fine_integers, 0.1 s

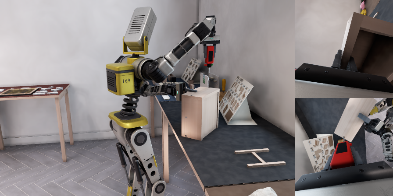R 477 -151 1264, 0 0 -100, -91 41 0, 42. L 330 -192 1052, 40 -92 0, 0 0 -100, 16. Base. Camera -664 -1384 1432, 47 84 -25, 87 -49 -3
47667,-15146,126356,-17019,26387,-30,4180,33027,-19209,105232,-4188,19942,-19917,1572,0,0,0

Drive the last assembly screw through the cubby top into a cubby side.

47649,-15130,126126,-17016,26377,-43,3199,32942,-19223,105254,-4163,19858,-19992,4,-11,1,-1
